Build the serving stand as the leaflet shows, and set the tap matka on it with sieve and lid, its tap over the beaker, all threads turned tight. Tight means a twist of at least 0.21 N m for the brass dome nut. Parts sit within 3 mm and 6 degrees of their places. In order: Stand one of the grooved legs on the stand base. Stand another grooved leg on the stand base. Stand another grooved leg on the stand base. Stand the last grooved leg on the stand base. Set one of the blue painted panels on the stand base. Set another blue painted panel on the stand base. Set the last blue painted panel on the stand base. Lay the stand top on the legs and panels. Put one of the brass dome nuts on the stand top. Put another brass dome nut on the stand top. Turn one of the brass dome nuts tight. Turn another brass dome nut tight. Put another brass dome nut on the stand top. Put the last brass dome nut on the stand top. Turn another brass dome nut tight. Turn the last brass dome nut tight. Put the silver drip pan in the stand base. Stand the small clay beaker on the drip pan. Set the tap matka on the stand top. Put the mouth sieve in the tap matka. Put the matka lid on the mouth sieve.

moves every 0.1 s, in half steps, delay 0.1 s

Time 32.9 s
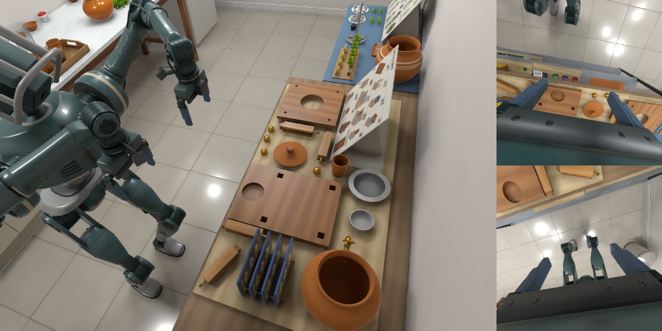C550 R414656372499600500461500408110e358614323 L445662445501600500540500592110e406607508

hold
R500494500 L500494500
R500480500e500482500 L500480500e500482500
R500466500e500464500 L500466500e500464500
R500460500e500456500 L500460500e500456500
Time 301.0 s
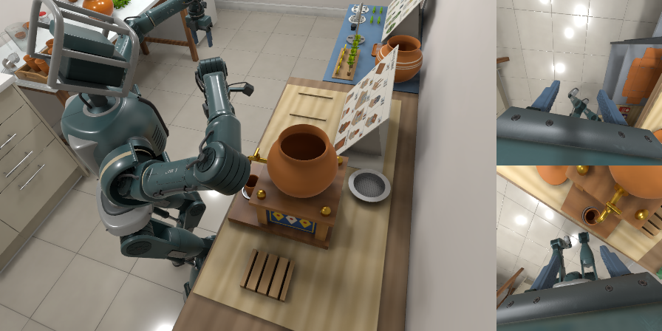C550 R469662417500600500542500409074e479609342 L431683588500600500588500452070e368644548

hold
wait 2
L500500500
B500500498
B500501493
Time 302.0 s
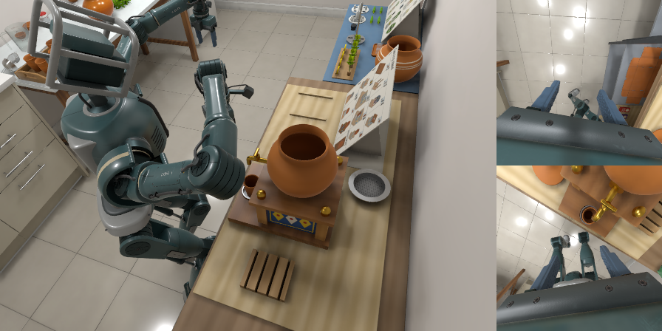C550 R469661414500600500539500408074e476609339 L438683586500600500586500448070e374644549

B501505457
B500506451
B501506446
B501507440
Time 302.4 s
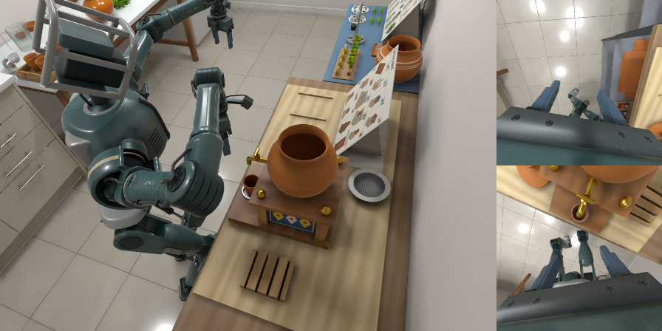C550 R467661405500600500527500404074e465609330 L458683580500600500579500438070e390644551

B501508435
B501508430
B502508426
B502509423
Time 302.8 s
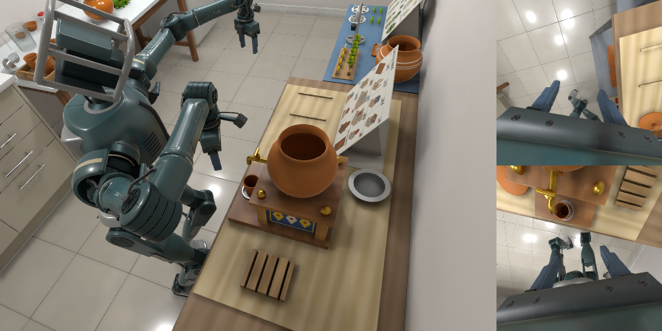C550 R463661392500600500508500400074e446609318 L488683565500600500565500424070e416644550

B502509421
B501509419
B501510417
B502510416
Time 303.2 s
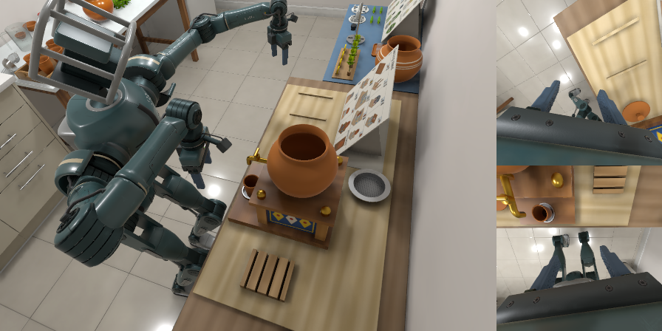C550 R455661377500600500484500401074e421609309 L520683540500600500545500411070e446644542

B502510415
B502509416
B501509418
B501509421
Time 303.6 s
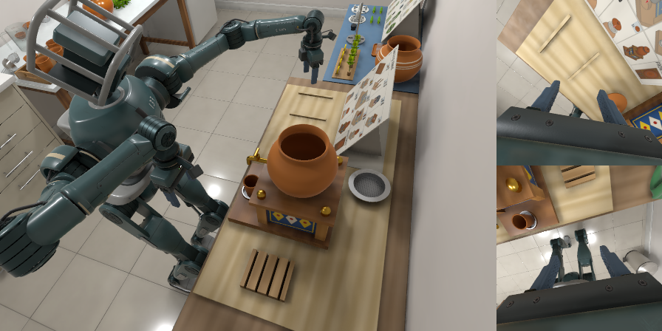C550 R442662364500600500460500409074e392609307 L547683504500600500521500402070e476644525

B501509423
B502509425
B502509429
B501508434
